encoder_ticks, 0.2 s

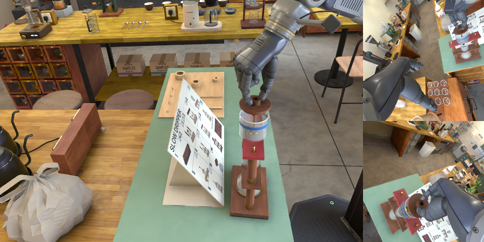R joints -67 86 61 62 -70 -76 -1, 565 140 1241, 0 0 -100, 98 19 0, 8, tips 15 30 124, 15 61 125, 7 45 62, -10 43 56, -22 41 51. L joints 92 94 -42 110 98 -98 22, 362 369 1349, 0 0 -100, -100 0 0, 96, tips 15 12 123, 21 -106 124, 4 -106 125, -13 -107 122, -28 -104 102. Torso joints 737. Base. Camera 827 661 1613, -14 -79 -60, -97 24 -8
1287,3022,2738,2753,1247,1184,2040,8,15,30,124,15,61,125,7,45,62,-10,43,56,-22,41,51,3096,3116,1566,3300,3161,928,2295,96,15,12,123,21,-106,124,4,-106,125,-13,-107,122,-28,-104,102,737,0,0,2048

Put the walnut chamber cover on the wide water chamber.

1286,3019,2740,2755,1250,1187,2039,0,15,42,121,18,50,122,7,45,62,-10,43,56,-21,41,52,3096,3116,1566,3300,3161,928,2295,96,15,12,123,21,-106,124,4,-106,125,-13,-107,122,-28,-104,102,737,0,0,2048
